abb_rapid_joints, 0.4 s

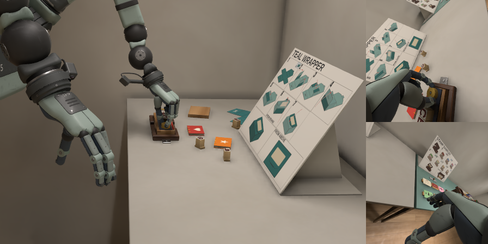R joints 149 65 40 115 69 10 -28, 483 -381 175, 0 0 -100, 94 -34 0, 81, tips 13 -10 103, 18 89 104, 3 90 105, -11 90 102. L joints 139 16 -11 125 -18 18 -38, 465 244 46, 0 0 -100, -95 30 0, 5, tips 6 -25 105, 23 -49 105, 5 -37 59, -8 -35 53. Torso joints 673. Base. Camera 738 -972 461, -17 93 -31, 98 19 4
T_ROB_R: MoveAbsJ [149.3,64.5,40.1,114.7,68.9,10.2,-27.6], vmax, fine, tool0;
T_ROB_R: g_MoveTo 80.6;
T_ROB_R: Set_thumb [12.5,-10.3,103.3];
T_ROB_R: Set_index [17.8,89.0,104.3];
T_ROB_R: Set_middle [3.3,89.6,105.3];
T_ROB_R: Set_ring [-10.6,89.9,102.2];
T_ROB_L: MoveAbsJ [138.6,15.8,-11.2,124.6,-18.3,17.9,-38.4], vmax, fine, tool0;
T_ROB_L: g_MoveTo 5.5;
T_ROB_L: Set_thumb [5.8,-25.4,105.0];
T_ROB_L: Set_index [23.3,-49.5,104.7];
T_ROB_L: Set_middle [5.5,-37.5,58.7];
T_ROB_L: Set_ring [-8.3,-34.8,52.7];
Set_torso [673.2];
Set_base [0.0,0.0,0.0];

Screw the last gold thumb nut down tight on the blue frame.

T_ROB_L: MoveAbsJ [138.5,15.9,-11.2,124.4,-18.4,17.9,-38.6], vmax, fine, tool0;
T_ROB_L: g_MoveTo 7.7;
T_ROB_L: Set_thumb [-1.0,-23.8,104.2];
T_ROB_L: Set_index [26.5,-53.3,105.0];
T_ROB_L: Set_middle [5.4,-37.6,58.1];
T_ROB_L: Set_ring [-8.2,-34.8,52.8];
Set_base [0.1,0.0,0.0];
